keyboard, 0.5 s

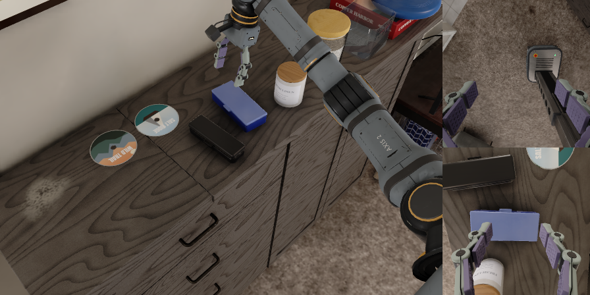R 12 711 829, -22 97 -9, -59 -6 80, 70. L -14 640 -210, 0 100 0, 3 0 100, 106. Camera 846, -1 77 63, 100 1 0

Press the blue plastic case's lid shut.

R> r4
